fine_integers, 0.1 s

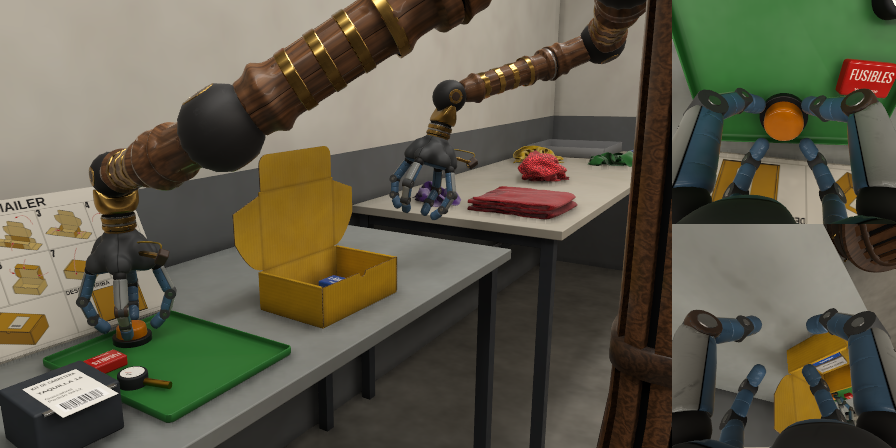R 542 -302 944, 17 26 -95, -5 97 26, 84, tips 0 -52 179, 52 0 179, 0 52 179, -52 0 179. L 773 384 821, 0 -1 -100, -75 66 0, 69, tips 0 44 178, 45 0 178, 0 -45 178, -45 0 178. Base. Camera -190 1010 1255, 58 -78 -23, -80 -60 -2
54227,-30174,94426,-364,29421,3902,8367,0,-5172,17935,5157,0,17880,12,5154,17894,-5164,-4,17895,77289,38376,82091,12850,-28641,72,6897,0,4402,17836,4531,-15,17819,-11,-4455,17836,-4488,11,17827,0,0,0

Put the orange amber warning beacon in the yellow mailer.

54244,-30179,94412,-365,29421,3913,8395,0,-5169,17940,5219,12,17916,11,5142,17915,-5213,8,17915,77347,38366,81644,12863,-28676,76,6781,0,4417,17879,4492,-15,17858,-11,-4459,17876,-4448,11,17865,-6,-8,0
